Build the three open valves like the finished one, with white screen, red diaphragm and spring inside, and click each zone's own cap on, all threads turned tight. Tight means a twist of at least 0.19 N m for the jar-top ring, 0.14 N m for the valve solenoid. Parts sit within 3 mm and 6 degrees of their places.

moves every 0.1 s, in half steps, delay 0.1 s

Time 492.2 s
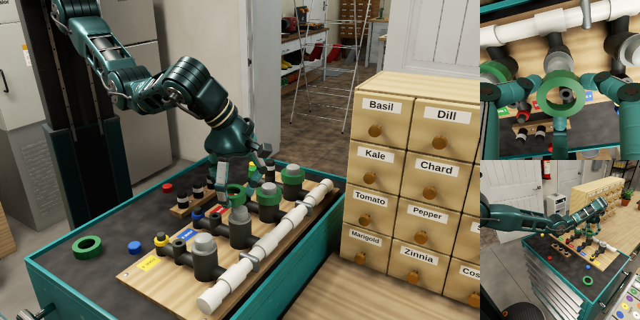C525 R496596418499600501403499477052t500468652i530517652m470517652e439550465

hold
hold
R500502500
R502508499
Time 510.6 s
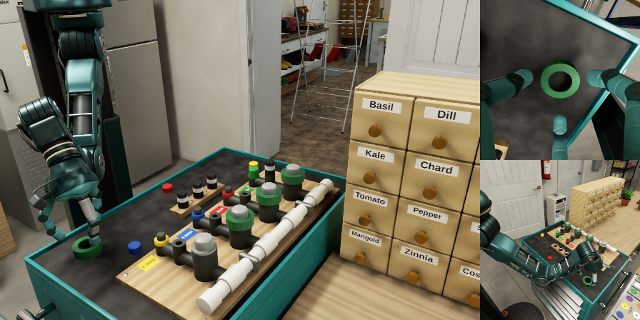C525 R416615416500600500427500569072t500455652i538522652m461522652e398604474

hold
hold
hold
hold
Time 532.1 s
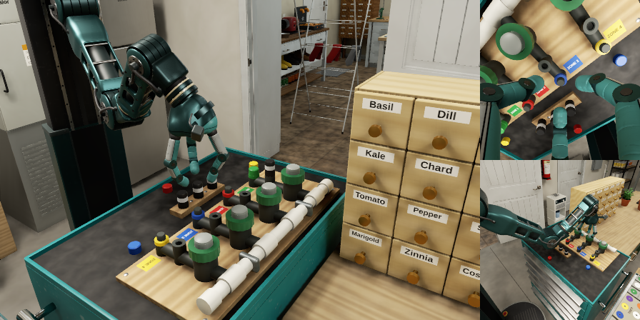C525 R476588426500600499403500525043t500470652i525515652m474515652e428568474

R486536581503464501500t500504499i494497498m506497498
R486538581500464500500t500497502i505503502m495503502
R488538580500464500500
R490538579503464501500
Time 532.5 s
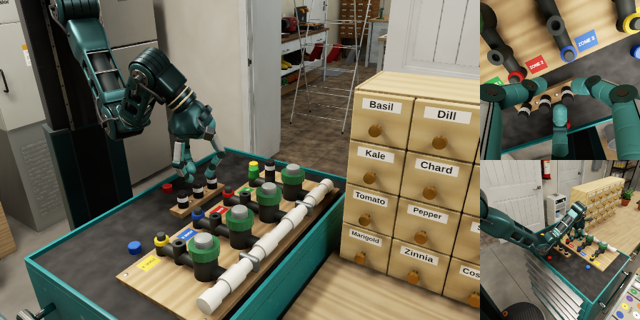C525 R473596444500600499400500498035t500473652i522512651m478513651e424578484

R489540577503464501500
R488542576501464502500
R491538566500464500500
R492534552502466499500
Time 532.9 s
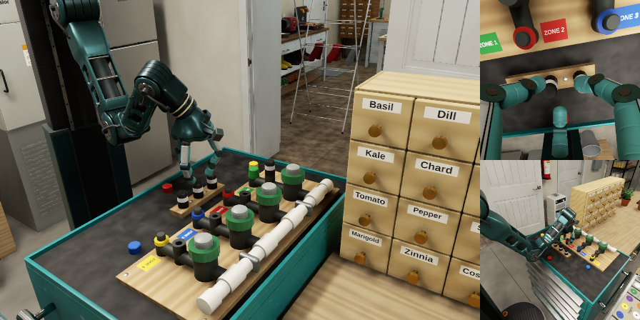C525 R471605460500600499404500471041t500472652i524514652m475514652e420586494

R496520528503480501500
R499508510
R500500500
R499500498500500500500
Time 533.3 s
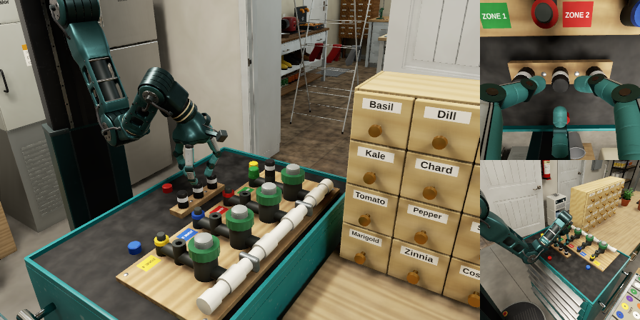C525 R470609465500600500408500460041t500472652i524514652m475514652e417588499

hold
hold
R500532500t500503500i498499500m501499500
R500562500t500505500i496498500m503498500
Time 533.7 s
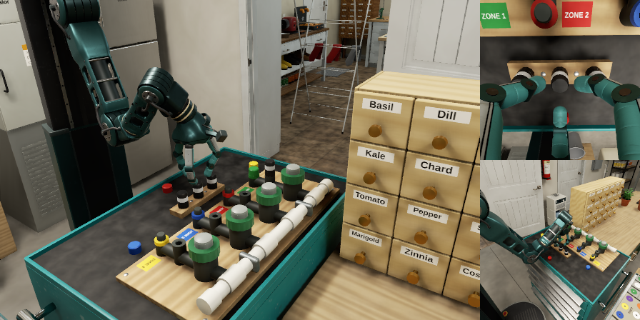C525 R470609465500600499409500460041t500472652i524514652m475514652e417588499

R500558500t500505500
R500534500t500505500i496498500m503498500
R500516500t500505500i496498500m503498500
Rt500505500i496498500m503498500
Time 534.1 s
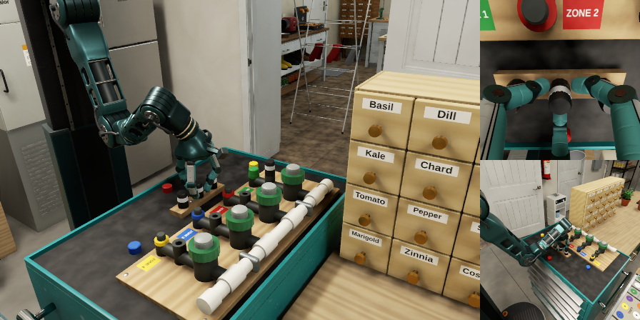C525 R470620465500600500409500460031t500478652i520512652m478513652e414590502

Rt500505500i496498500m503498500
Rt500501500i499499500m503498500
R500496500t500499500i501500500m503498501
R500490500m503498501
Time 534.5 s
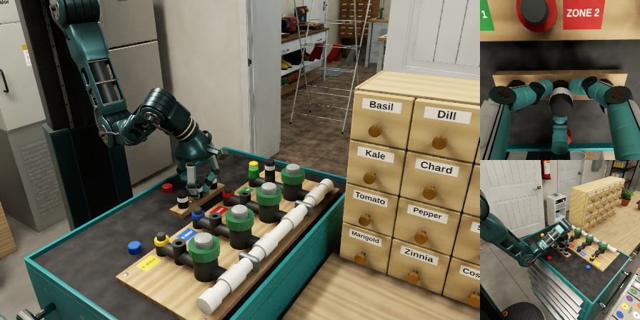C525 R470620465500600500409500460025t500481653i518511653m481511652e414591502

R500480500m504498500
R503470498500498500500m505497500
R517454490500486500500m506497500
R539442479500474500500t500506497i493496497m507496496
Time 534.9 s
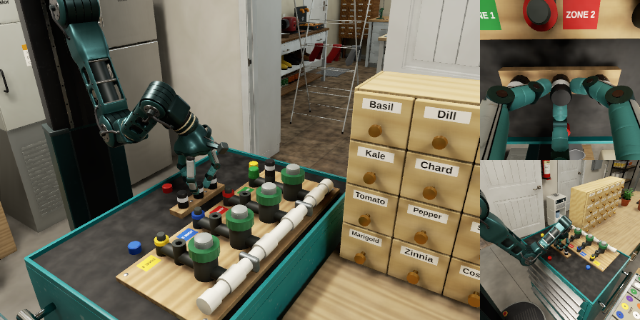C525 R471615465500600500409500458024t500479653i520511653m485509653e415590501

R562444467500468500500t500518491i479488488m519489487
R579456457501466502500t500527485i467481477m529483476
R589468450500466500500t500529483i465480474m532482473
R590480452500468500500m531482474
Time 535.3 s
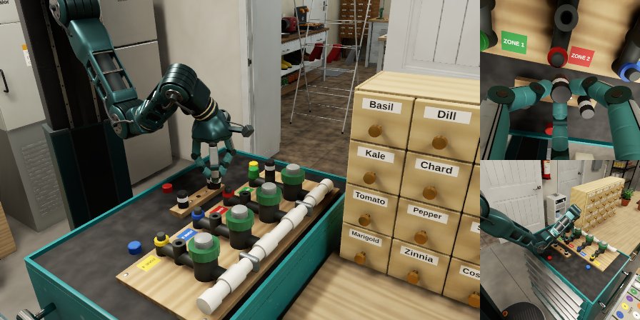C525 R485604457499600500422499438019t500482652i518510652m488507651e428579489

R578496459500468500500
R570510469500468496500m530483477
R538514482501480497500
hold
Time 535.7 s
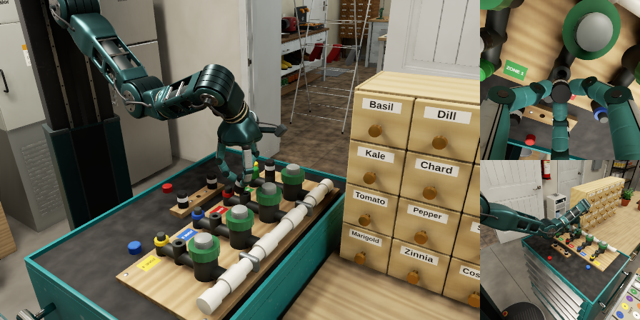C525 R498604449498600501438499422019t500482652i518510652m487507650e441562480

hold
R514504496497500495500
hold
hold
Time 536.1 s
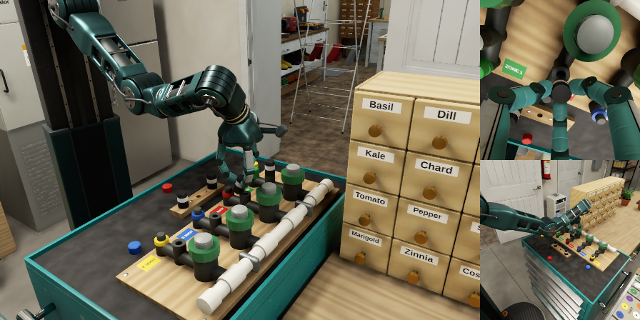C525 R498604449498600501439499421019t500482652i518510652m487507650e443560479

R506500499i466479473
R498494501
R498490501
R498486501
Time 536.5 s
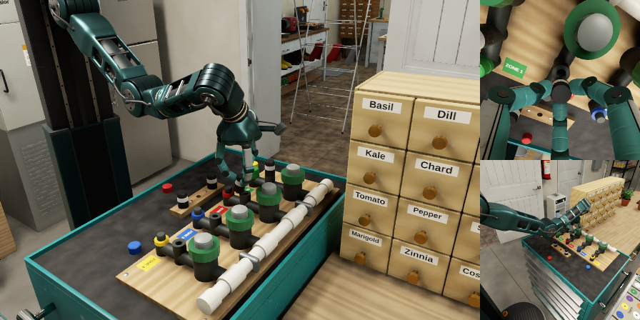C525 R498603449499600500439499421018t500482652i518510652m488507650e442562479

R497484502
R497482502t500523487i472482480m524486484
R497486499t500520489i475484483m520488487
Ri475484483
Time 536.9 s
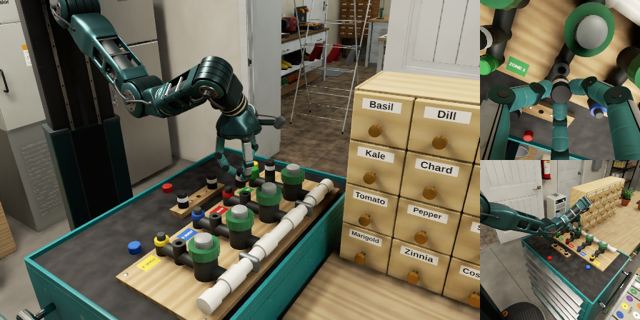C525 R498599450500600500439500421019t500482652i518510652m488507651e442562479

Rt500521489i475484483
Ri475484483
R501500502499500498500i475483483
R501502502496500490500i475483483
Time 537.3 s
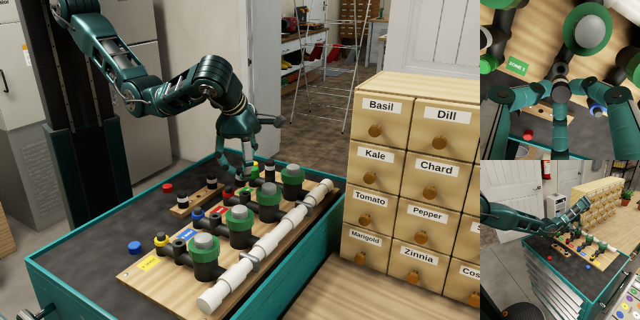C525 R498599449500600500439500421019t500482652i518510652m488507651e442562479

R503502501494500483500i475483483
R502504499493500476500i475483483
R503504498493500476500i475483482m521488487
Ri475483482
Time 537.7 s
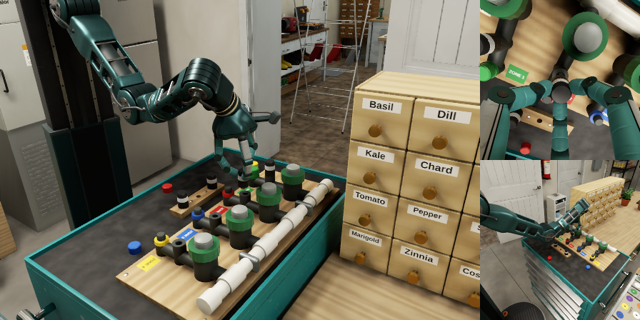C525 R499600449513599495439505421019t500482652i518510652m488507651e438567481

R503500501498500497500i475483482
Rt500524487i472481480m524486484
R501500502500500500500t500526485i469480476m527485481
Rt500529482i466478472m530483477
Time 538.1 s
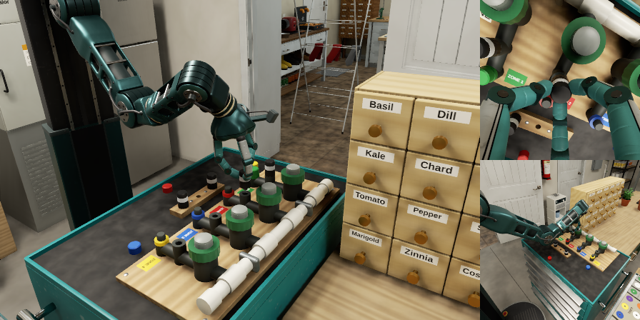C525 R499600449517598494439505421019t500482652i517510652m488507651e436569482

R500502500501500502500i466478472
R499506498502500503500i466478472
R500510500i467478472
R500512500i467478472
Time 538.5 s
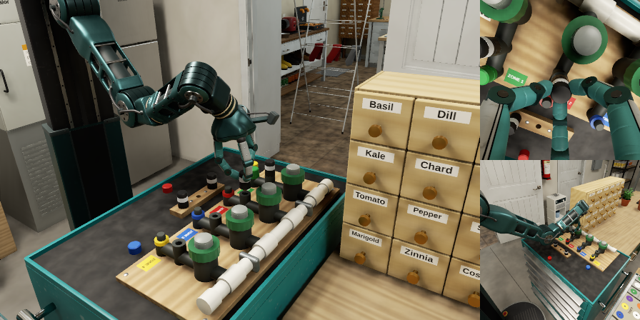C525 R499601449516599495439505421018t500482652i517510652m488507651e436569482

R500512500i467478472
R500510500500502500500i467478473
R501506502502516499500i467478473
R501500502501528497500i467478472
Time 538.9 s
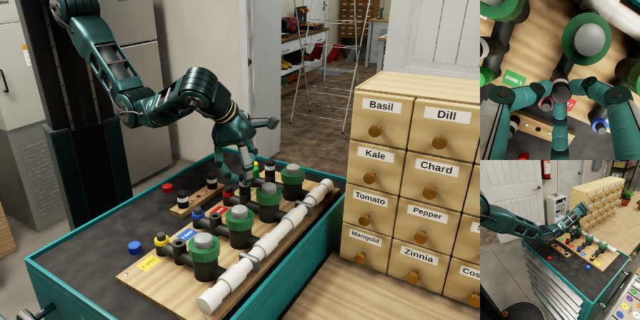C525 R499603449515599495438506422018t500482652i517510652m488507651e436570482

R501500502500534500500i467478473m529483478
R504500502500536500500i467478472
R504500502500536500500t501528482i467478472
R503500501499536498500i467478473
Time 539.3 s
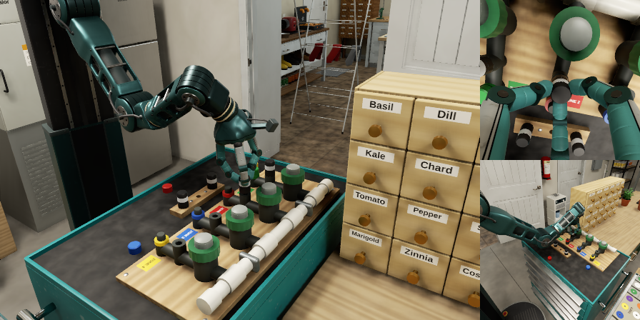C525 R499603449514599491420506440018t500482652i517510652m488507651e434573486

R503500501500536500500i467478473
R503500501500536500500i467478472
R503500501500536500500t501528483i467477473
R503500501499536498500t501528483i467477473
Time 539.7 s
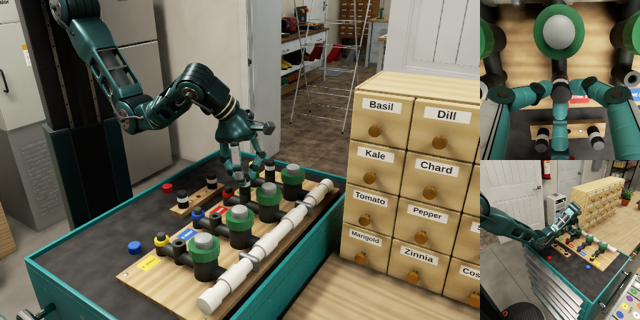C525 R500603450511599488407506463018t500482652i517510652m488507651e433576489

R503500501499536498500i467477472
R503500501500534500500i467477472
R503500501500522500500t501528482i467477472
Rt501528482i467477472
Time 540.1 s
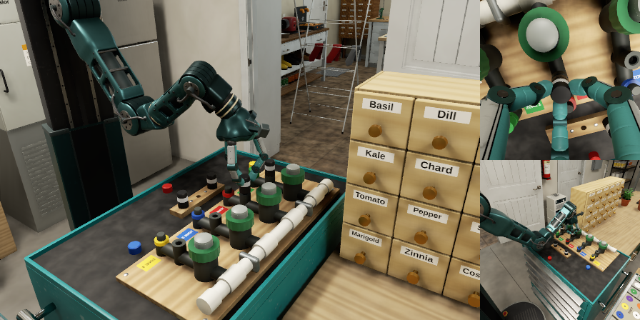C525 R500603450508599486401506488018t500482652i517510652m488507651e433578493

Rt501528482i467477472
Rt501528482i467477472
Rt501522488i474482481m523487485
Rt500508497i490493495m508495496
R500500500500502500500t500499500i500500501m499500500
Rt500499500i501500500
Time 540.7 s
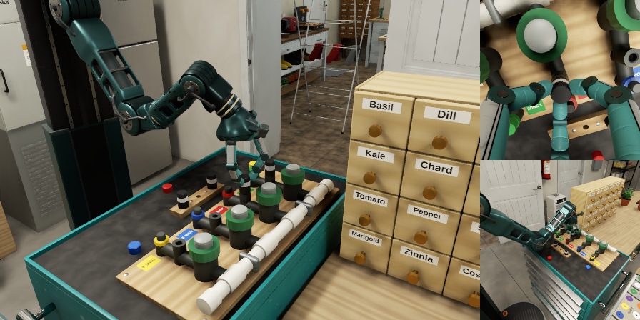C525 R500603450508599485401506489019t500482652i518510652m488507651e433579493

Rt500499500i501501500m499501500
R502500499t500498499i501501499m499501499
R502498499501500502500t500495500i504502500m494503500
R501498497508500505500t500494500i505503500m491505500
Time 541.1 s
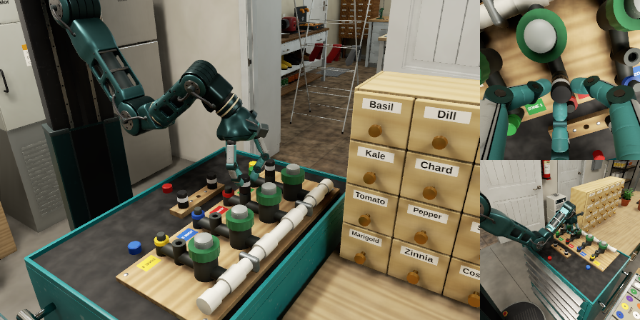C525 R500603450507599485401506490025t500479652i520512652m485509652e433579493

R501500495516498507500t500496500i503502500
R502500492520498509500i501500500m496503501
R500500493520498509500
R489500493513500506500
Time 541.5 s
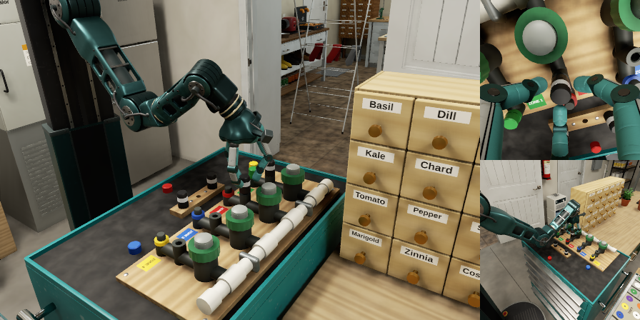C525 R500603449502600496401501489037t500474652i524514652m477513652e436574489

R475500494
R469500484t500500501
R474500469
R501502464t500506499
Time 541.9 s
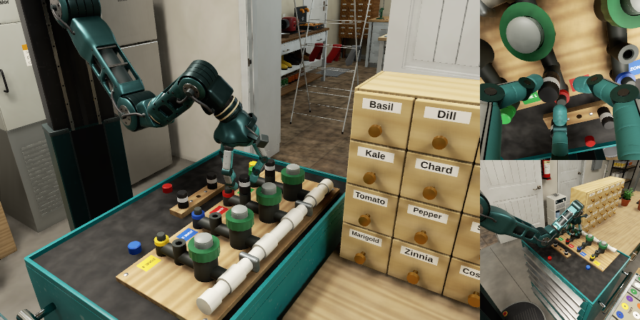C525 R496603447501600500401501489041t500467654i523513652m477513653e435573486

R532504471t500509498
R538500500
R530500526t500501500
R539498530t500499500
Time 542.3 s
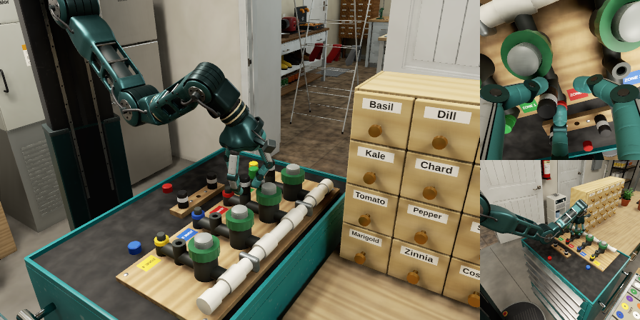C525 R500603443499600500401499490037t500475652i523513652m475514653e438568483

R553498522m504498499
R540502534m508495498
R510502548m510494497
R477502531m504498499
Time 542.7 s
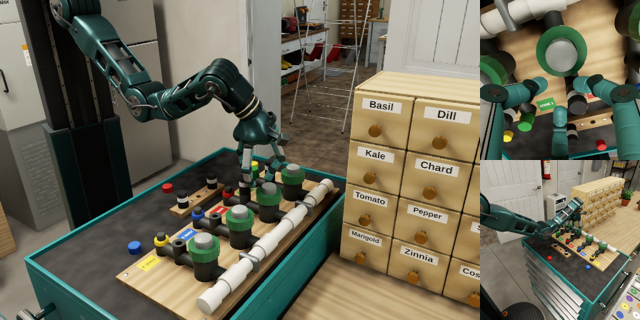C525 R508603450500600500401500489037t500474653i523513652m476514653e442567486

R456498505m500500499
R453500515501500502500m498501500
R453500534i496498499
R453500519i492496498
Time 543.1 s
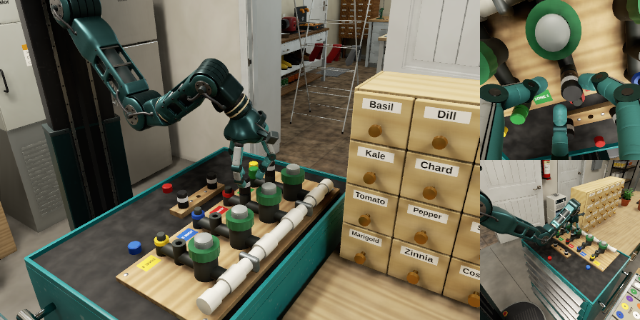C525 R501603453500600500401500489041t500474652i530517654m478513652e437573489

R457500487i491495498
R485502464i497498499
R514502458
R508500451i501501500
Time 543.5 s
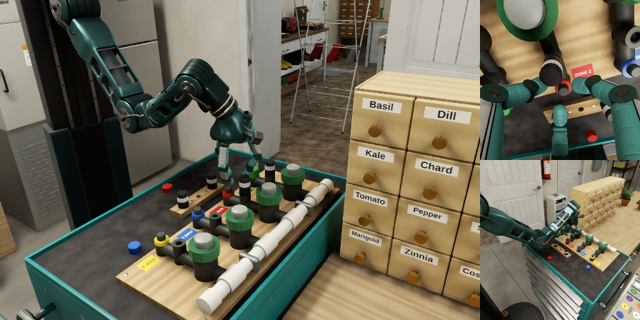C525 R495603452500600501401500488035t500474652i521512652m477513652e433576489

R489500443
R503502451
R530502468t500509498
R537498503t500504499
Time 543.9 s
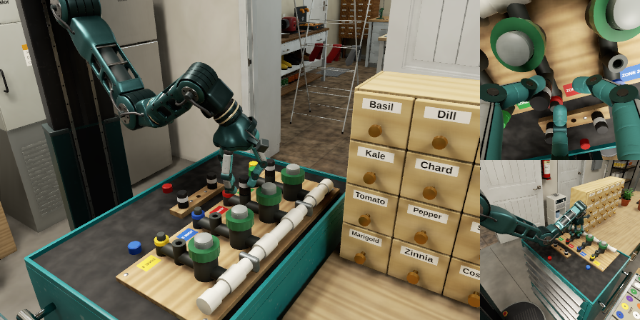C525 R497603442500600501401500489037t500473653i522513652m477513652e435571484

R531498532t500501500
R538500531t500499500
R554500523m502499500
R541502533m507496499
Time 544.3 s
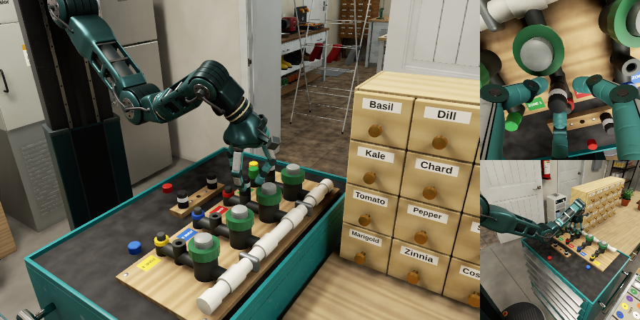C525 R503603446499600500401500489041t500474652i523513652m470518654e439568484

R513502548m510494498
R477502531m504498499
R455498507m501500500
R452498513
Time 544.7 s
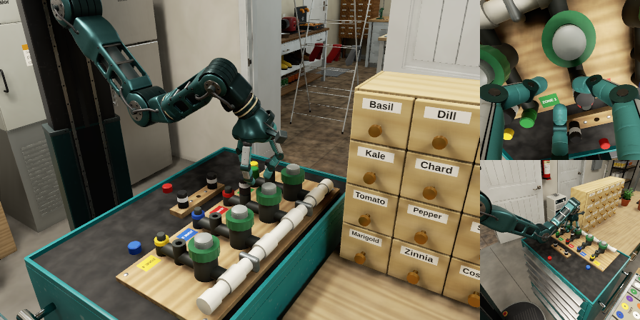C525 R506603452501600499401501489036t500474652i523513653m478513652e440571489

R450500533
R449498520i493496498
R453498489i491495498
R486502466i497498499
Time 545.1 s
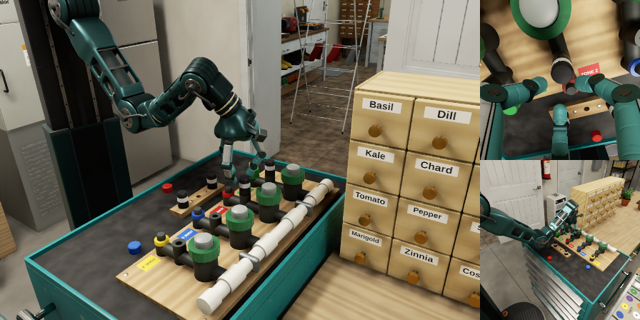C525 R495603454501600500401501489036t500474652i524514652m478513653e435576491

R516504457
R510502452i501501501
R491502442
R504504449t500506499
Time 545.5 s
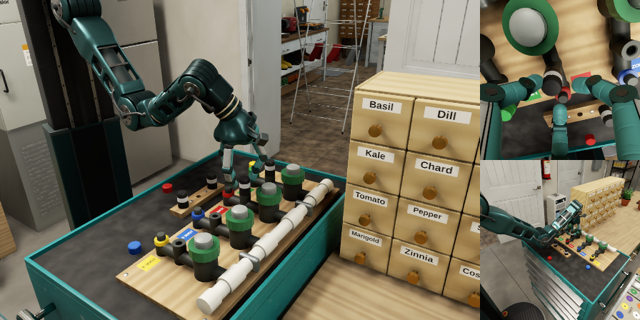C525 R497603448500600500401500488040t500467654i522513652m478513653e435573487

R529500466t500509498
R535496504t500504499
R526498535t500501500
R510500543t500499500
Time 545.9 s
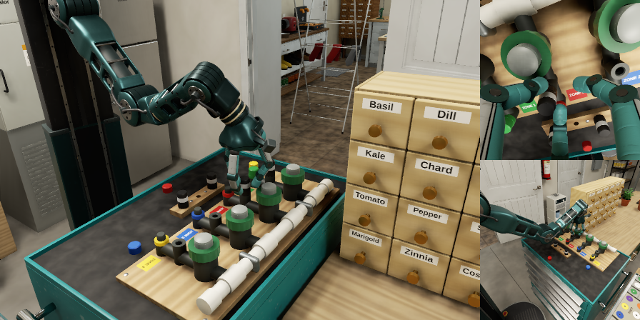C525 R500603442499600500401499490035t500475652i523513653m478513652e438568483

R505500539
R499502522
hold
R495500496
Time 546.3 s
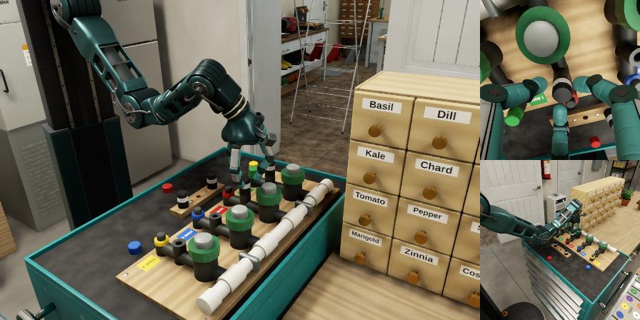C525 R501603449500600500401500489036t500474652i523513653m477513653e437572487

hold
R499500498
R509500492
R520500483
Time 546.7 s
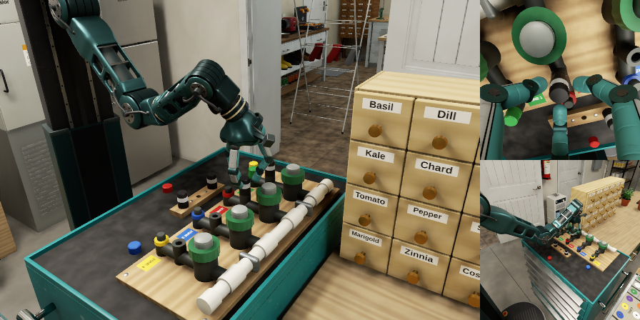C525 R500603449500600500401500489036t500474652i523513653m477513653e437572487

R532500483
R541500494
R528498523
R505500546m508495497
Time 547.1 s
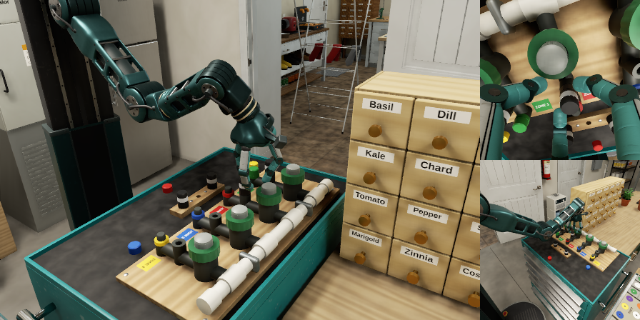C525 R507603447500600500401500489040t500474652i523513653m472516654e441567485

R480502536
R461500510m501500500
R454502516
R455500534i495497498
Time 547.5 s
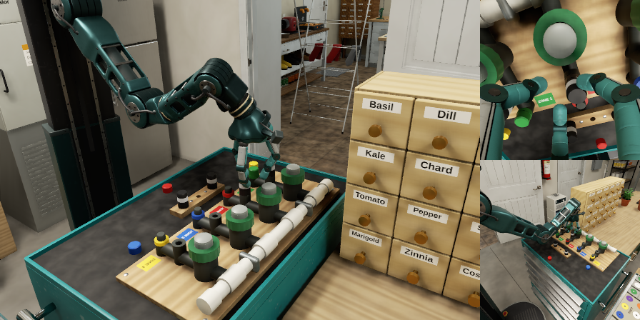C525 R503603452500600499401500489039t500474652i528516654m478513652e439572489

R454500516i492495497
R456500485i490494496
R485502464i497498499
R515502460i500500501
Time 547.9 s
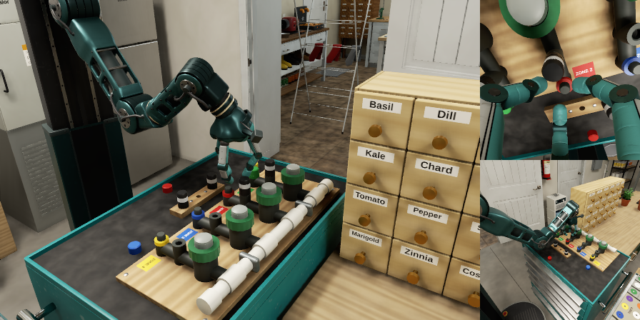C525 R494603453500600500401500489035t500474652i521512651m477513653e433576490

R509500450i502501501
R493498439t500497501
R510500428t500497501
R537504426
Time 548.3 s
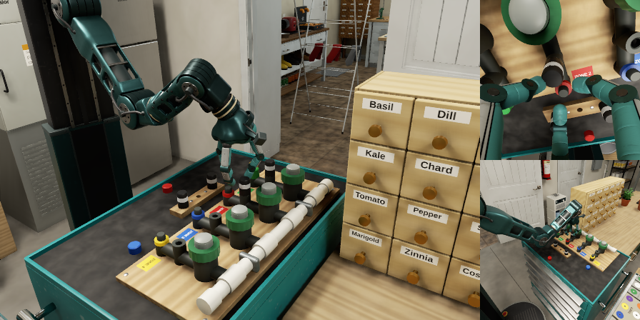C525 R495603451500600502401500486037t500472653i522513652m477513653e435573486

R536510459
R525506515t500502500
R508496547
R500496554m502499499
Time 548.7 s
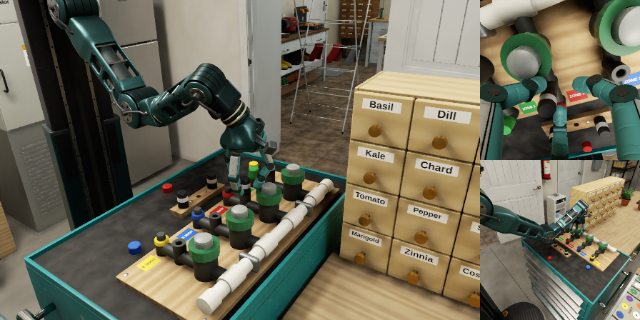C525 R500604442499600500401499489036t500473653i523513652m478513653e438569483

R506496541
R506502510500500500500
hold
R495502489
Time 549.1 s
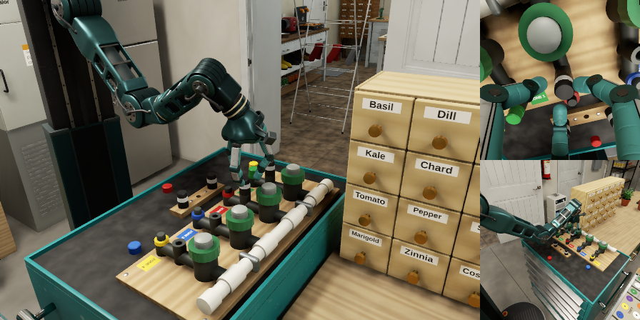C525 R501603450500600500401500489036t500474653i523513652m478513652e437572487

R492500495500494500500t500504499i498499500m502499500
R498500504500464500500t500506499i496498500m504498500
R501502506500430500500t500506500
R503504501500412500500t500504500i496498500m504498500
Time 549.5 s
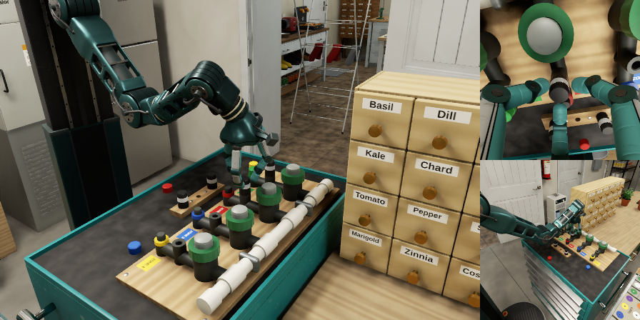C525 R500603449500600500404500471030t500478652i521512652m480512652e437571486

R500506496500414500500t500504500i496498500m504498500
R500504496502446499500t500505500i500500499m504498500
R499502498500480500500t500499500i501501500m504498500
Rt500505498i493496497m507496497
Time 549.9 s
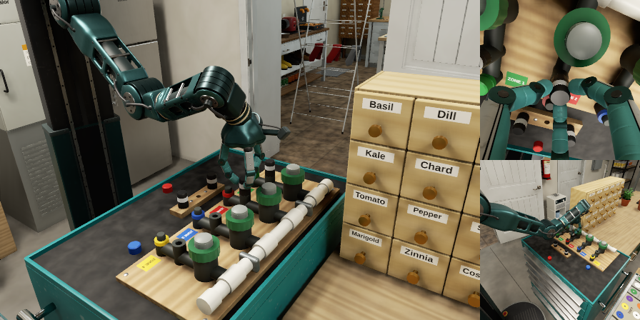C525 R500604449500600501429501429023t500481653i518510652m482510653e441563480

R498502501500508500500t500515492i480489490m519489489
R501502497500544500500t500525486i470483481m528484480
R499500498501584502500t500520489i476486485m523487484
R499500498500606500500t500519490i477487486m522487485
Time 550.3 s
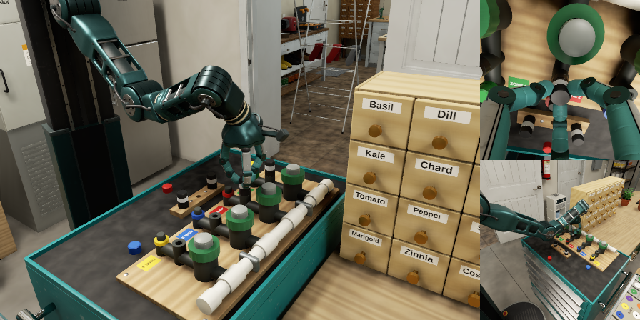C525 R500605449500600500416500445019t500482652i516509651m485509652e440565481

R499500498499612498500t500521488i474485483m524486483
R499500498500612500500t500524486i472483480m527484480
R499500498500604500500t500525485i470482478m528484479
R499500498499566498500
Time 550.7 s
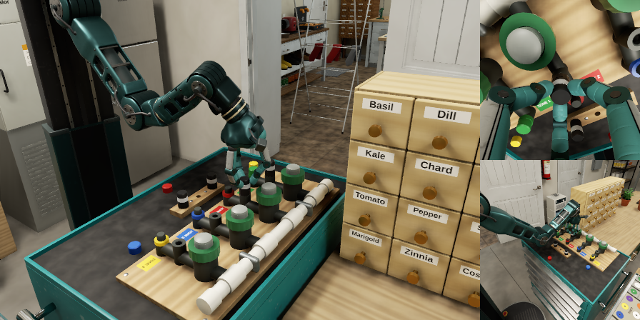C525 R500604449500600501402500521019t500483651i516509652m485509651e437574489

R499498498497528499500t500524486m527484480
hold
hold
R496498498500504500500t500518490i476485484m521487486
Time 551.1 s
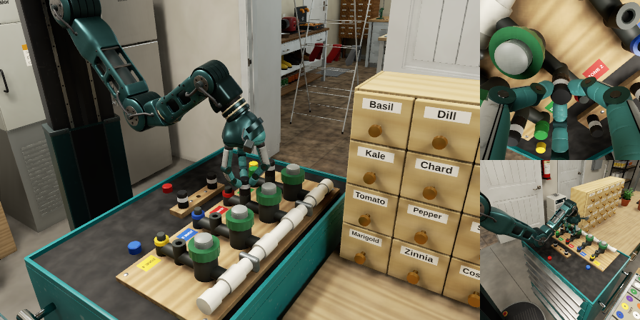C525 R501605449500600500408500539019t500483651i517510652m486508651e437575492

R496498498500506500500t500506497i491495496m508495496
Rt500499500i500500501m499500500
Rt500499500i501501500
Rt500499500i502501500m499501500
